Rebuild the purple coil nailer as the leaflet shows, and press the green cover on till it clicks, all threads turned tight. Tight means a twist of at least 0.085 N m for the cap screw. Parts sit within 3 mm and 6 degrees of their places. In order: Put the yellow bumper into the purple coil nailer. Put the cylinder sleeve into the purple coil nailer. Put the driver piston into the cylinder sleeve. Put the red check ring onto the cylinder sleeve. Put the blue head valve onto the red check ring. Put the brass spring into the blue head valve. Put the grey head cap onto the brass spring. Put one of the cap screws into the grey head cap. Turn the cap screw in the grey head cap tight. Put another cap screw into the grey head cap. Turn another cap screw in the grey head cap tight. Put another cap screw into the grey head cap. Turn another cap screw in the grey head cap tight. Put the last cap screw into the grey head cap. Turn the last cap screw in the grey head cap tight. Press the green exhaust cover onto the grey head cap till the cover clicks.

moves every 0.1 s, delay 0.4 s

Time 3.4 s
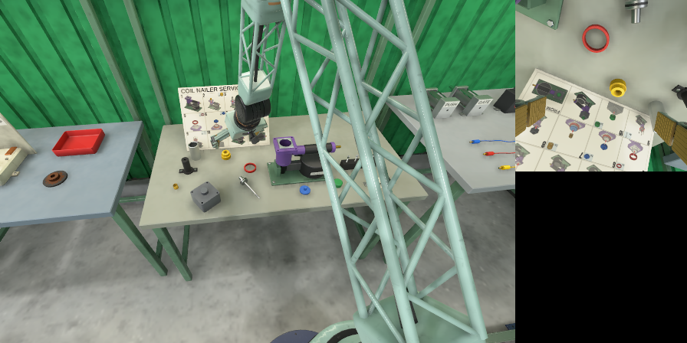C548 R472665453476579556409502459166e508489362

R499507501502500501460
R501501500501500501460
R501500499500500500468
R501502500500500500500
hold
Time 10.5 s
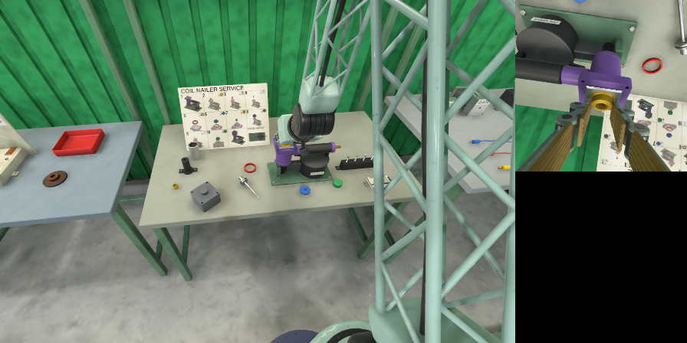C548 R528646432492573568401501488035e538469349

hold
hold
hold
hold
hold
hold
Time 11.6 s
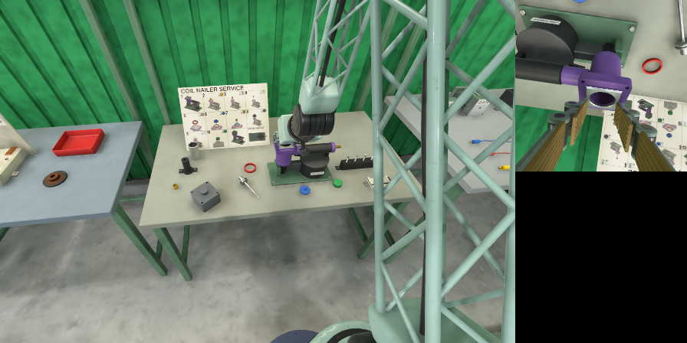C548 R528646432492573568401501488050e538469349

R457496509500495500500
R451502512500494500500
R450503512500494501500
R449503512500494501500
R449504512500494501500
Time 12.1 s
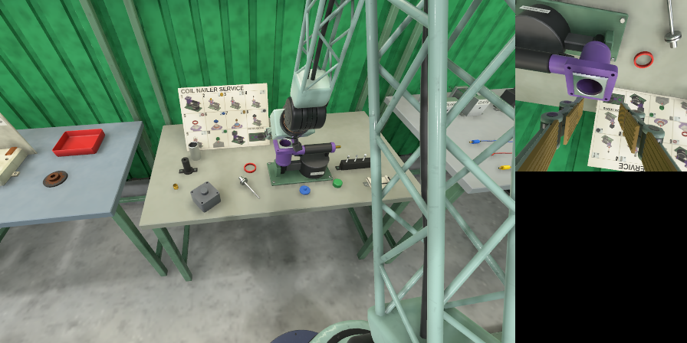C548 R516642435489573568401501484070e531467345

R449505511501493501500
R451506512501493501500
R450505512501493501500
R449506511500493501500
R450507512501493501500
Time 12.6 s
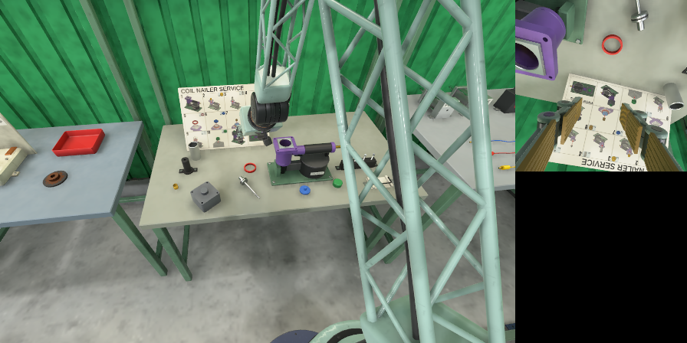C548 R488645442483573566404501474070e516472347

R451507512501493501500
R451509512501494502500
R451511512501494502500
R451513511501493501500
R452515512501493501500
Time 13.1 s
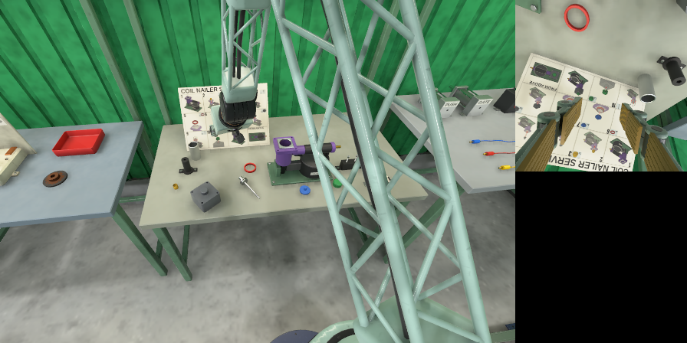C548 R461648448476573564407501463070e502479350

R455518511500494501500
R460519510501495502500
R474519506501496502500
R488517503
R497510501
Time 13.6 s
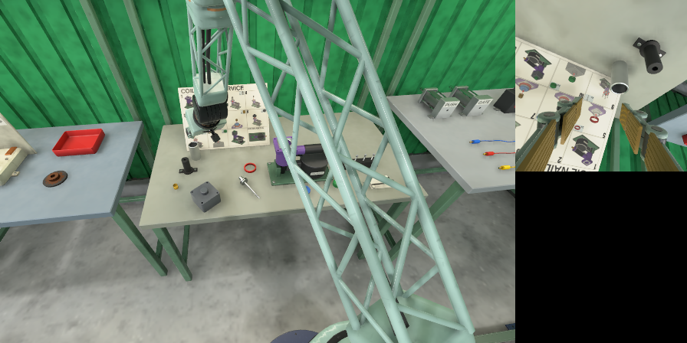C548 R435656454469573561411501453070e489490354

R500504500
hold
hold
R498511504
R496520508
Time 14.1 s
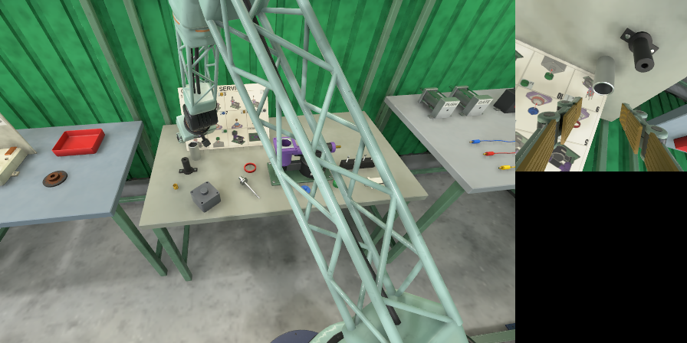C548 R427662456466572560413500451070e484497358

R495523509
R497518505
R498515503
R499514502
R500507500
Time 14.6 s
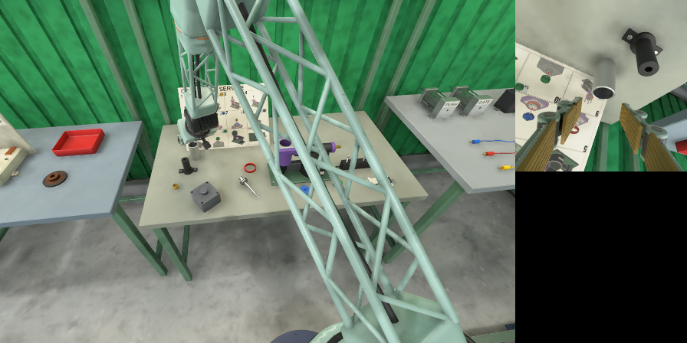C548 R426668458466572560413500450070e483500361

hold
R500500500
R500500500500500500466
R500500500
hold
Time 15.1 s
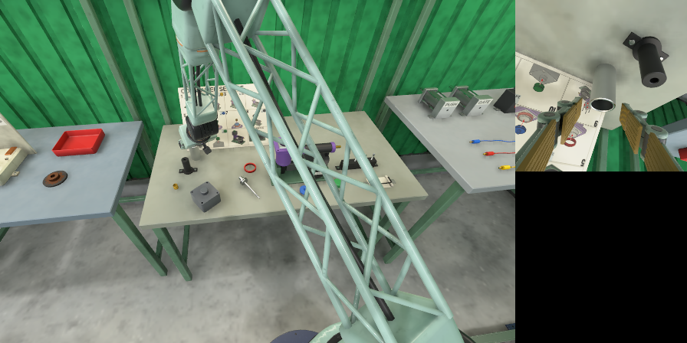C548 R425674460465572560413500450070e481507365

hold
hold
hold
hold
hold
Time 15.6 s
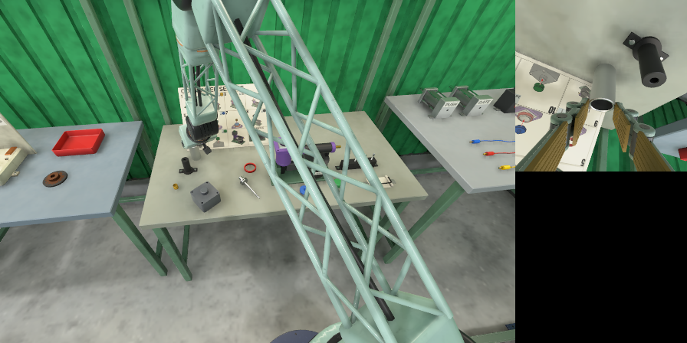C548 R425674460465572560413500450045e481507365

R503489499
R507476498500501500500
R516463496500502500500
R524458494499503499500
R530455493499503499500
R533455492499503499500
R534458492500504500500
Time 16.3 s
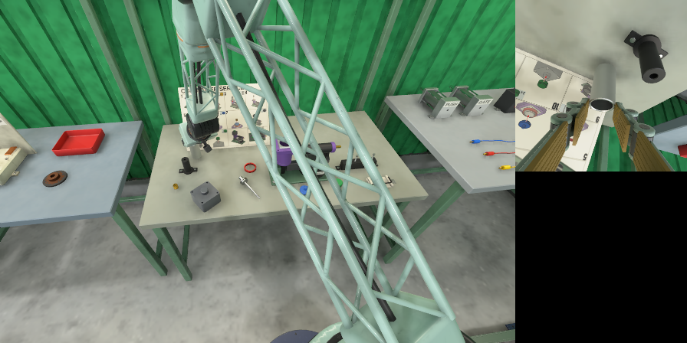C547 R427667459466572561413500451045e484499361

R536460491500505500500
R541464490500505499500
R544468489499505499500
R546473489500506500500
R549478488500506499500
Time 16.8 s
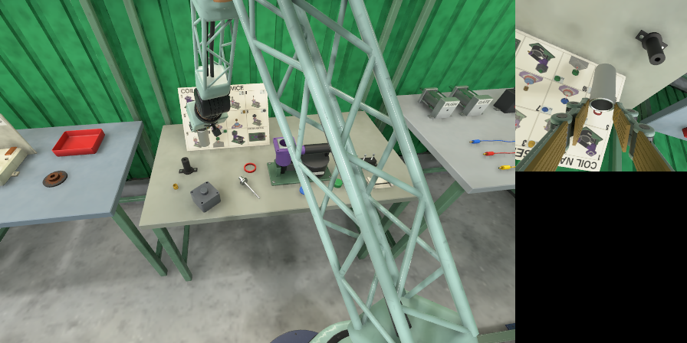C548 R444644454469572562410499457045e499479348

R552483488500506499500
R553487488499507499500
R554491487499507499500
R554494486499507499500
R554495487500507499500
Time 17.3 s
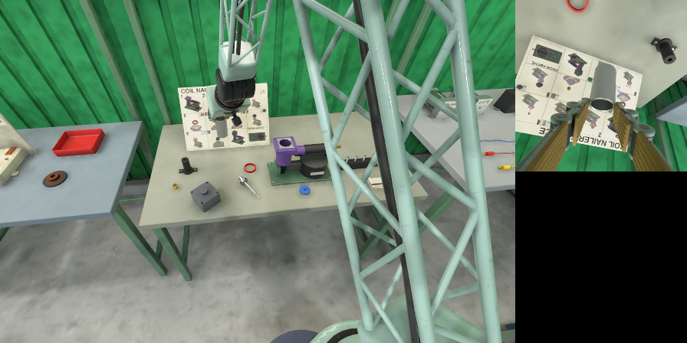C548 R468629448475572565406499465045e514465337

R555496487500507499500
R555497487500507498500
R555498487499507498500
R553499487499507499500
R550500488500507499500
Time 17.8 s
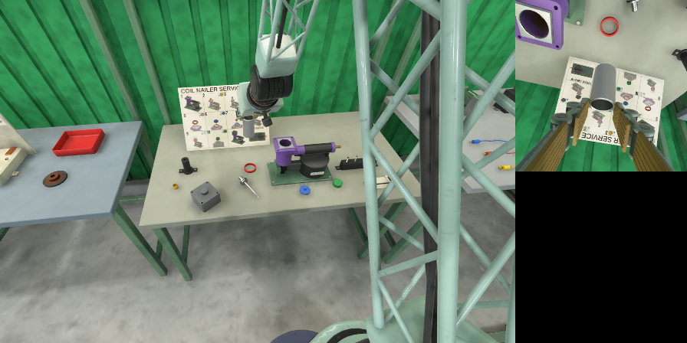C548 R497625441482572567403499476045e528458331

R536505491500506499500
R521510495
R509508499
hold
hold
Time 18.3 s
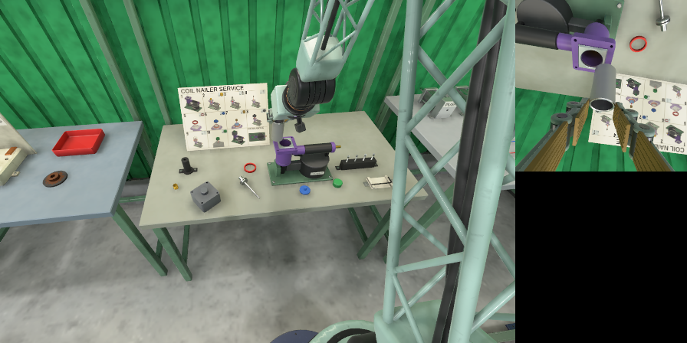C547 R524624433489572569401499486045e540455328

hold
R501501500500500499500
R501503500
R501505500
R500505500
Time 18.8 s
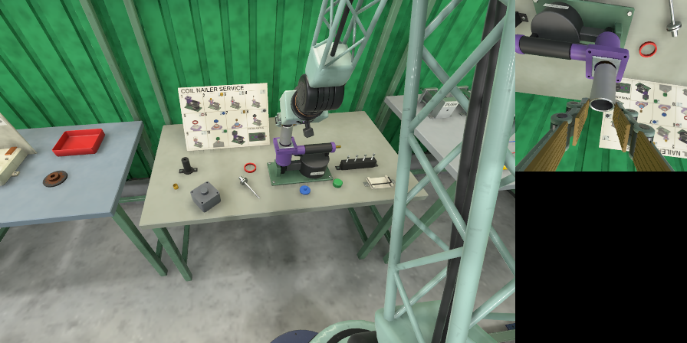C548 R528626433492572569401500488045e540456330

R500505500
R500505500
R500506500
R500506500
R500505500
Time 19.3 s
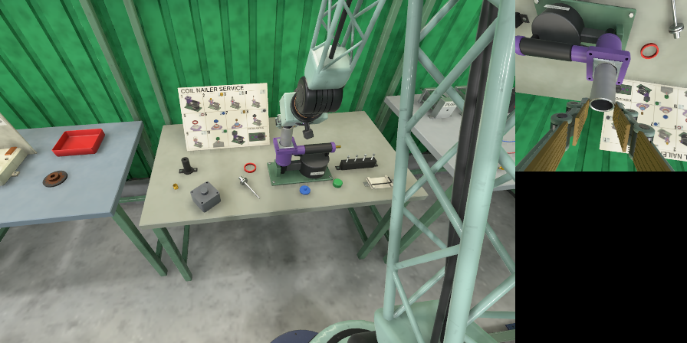C548 R528628433492572569401500488045e540458332

R500505500
R500505500
R500505500
R500505499
R500505499
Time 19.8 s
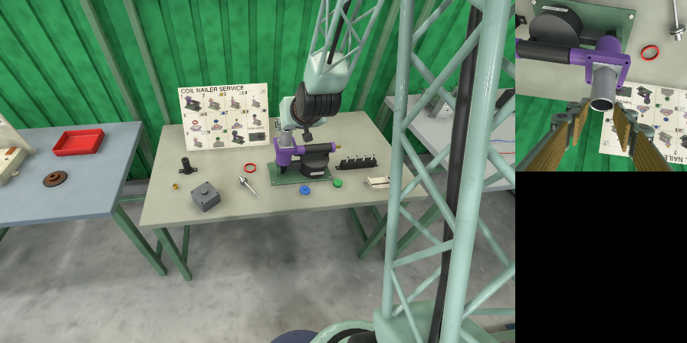C548 R528632433492572569401500488045e540460335

R500506500
R500506500
R500505500
R500505500
R500505500
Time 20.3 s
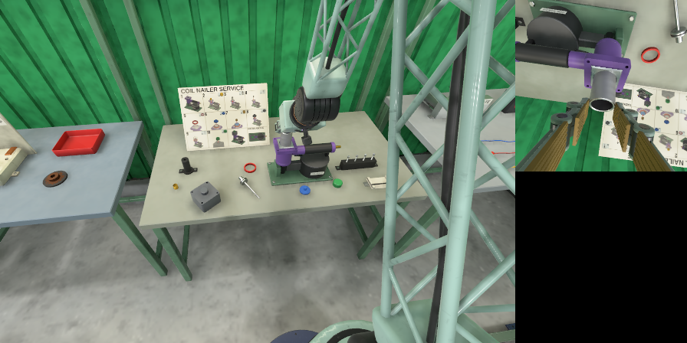C548 R528634433492572569401500488045e539461337

R500505500
R500505500
R500506500
R500506500
R500505500
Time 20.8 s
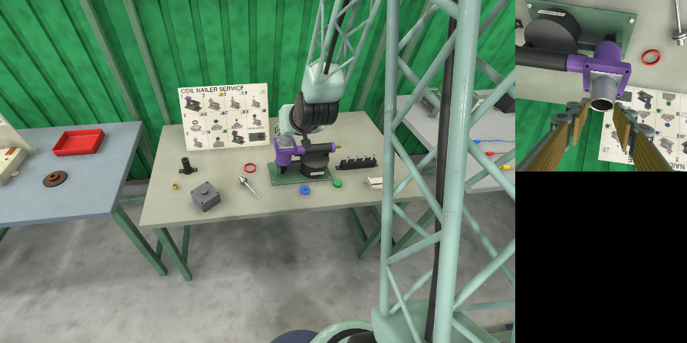C548 R528638433492572569401500488045e539464341

R500504500
R500505500
R500505500
R500506500
R500506500
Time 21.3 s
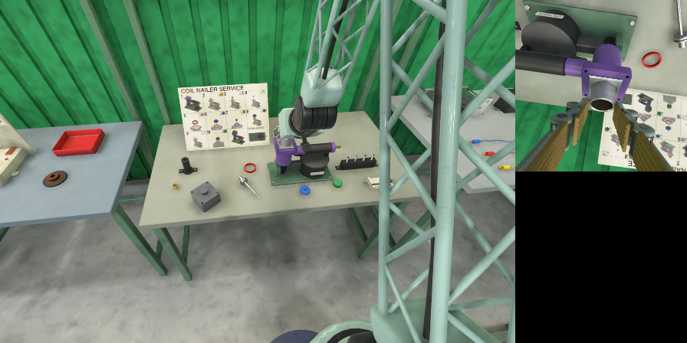C547 R528641433492572569401500488045e538466344

R501505500
R500505500
R500505500
R500504500
hold
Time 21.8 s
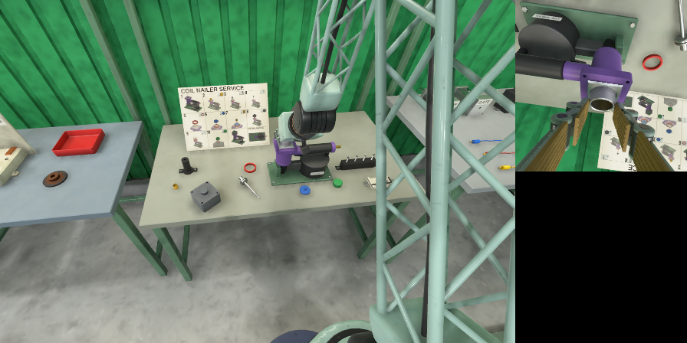C548 R528644433492572569401500488045e538468347

hold
R500501500500500499515
hold
hold
hold
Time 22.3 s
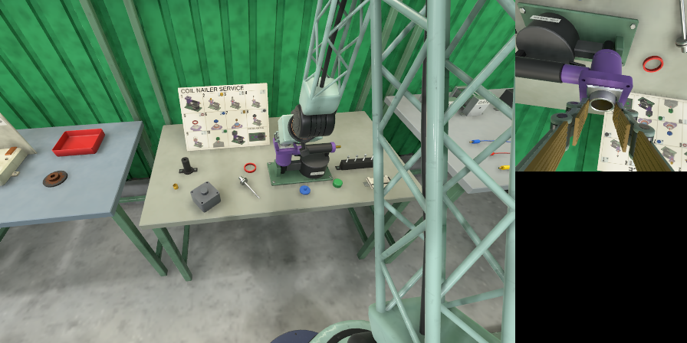C548 R528646433492572569401500488045e538470349

hold
hold
R500488500
R498478500498499500500
R487479498492496498500
R476488498486493496500
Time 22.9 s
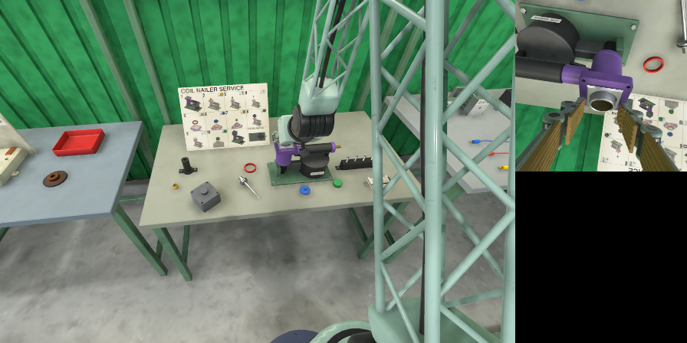C548 R528646433493572569401501488060e538470349

R473494497484493495480
R480497497487494496500
R484501498490495497500
R485502499491495498500
R483501498491495498500
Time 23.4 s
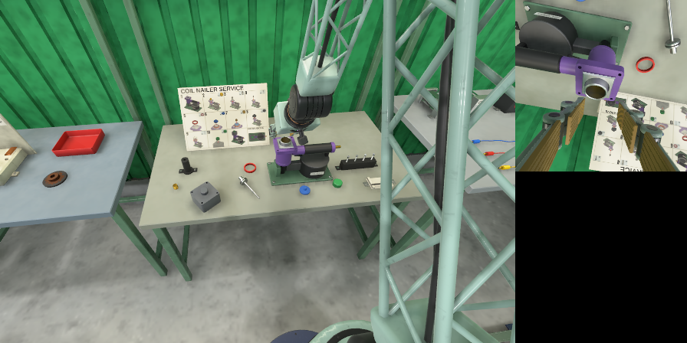C548 R521638432491581558402503481060e535461336

R485502499491495497500
R483502498490495495500
R476503497486493493500
R470504497482491492500
R468507498480490491500
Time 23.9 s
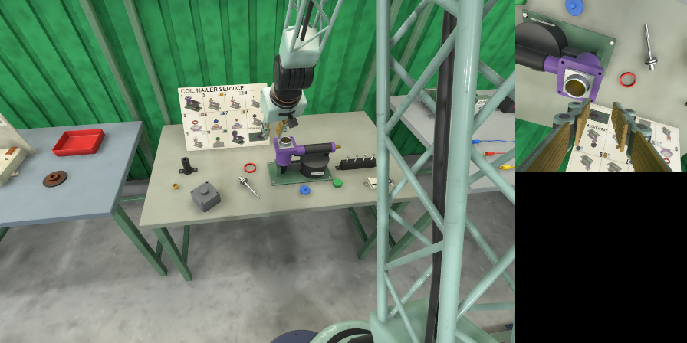C548 R513638431492591541404504471040e532461336

R468514497478490490500
R469521497478491490500
R473526497479492490500
R478529497482493491500
R480532497483494492500
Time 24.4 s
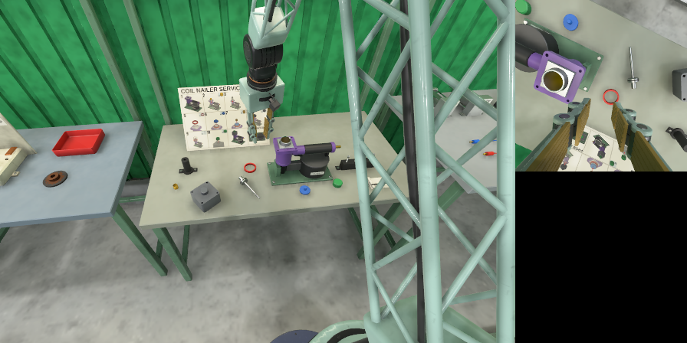C547 R499641430502599511411507455040e518471347

R482535497484495492500
R483537498486496492500
R484538498487496492500
R485539498487496493500
R485540498488497493500
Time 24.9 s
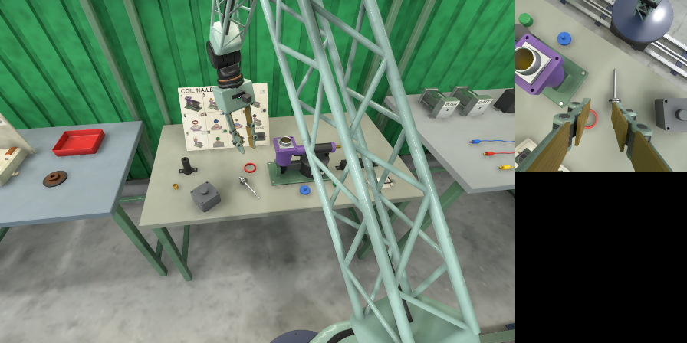C547 R487653428520596479418505443040e503493364

R490535498492498495500
R493529498495499497500
R497517499
R499508500
hold
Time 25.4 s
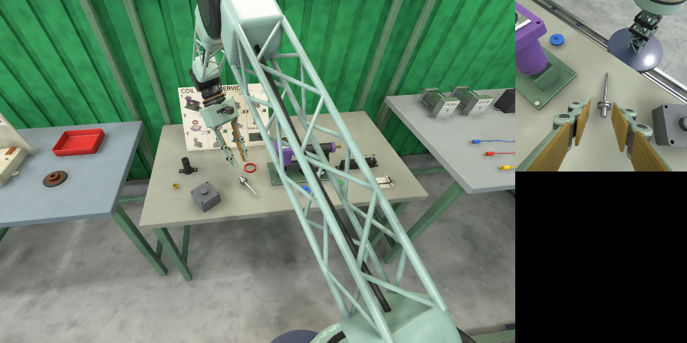C548 R479672427536584458423501436040e488526380

hold
R501511497
R503521495501500501500
R504524495
R503518496
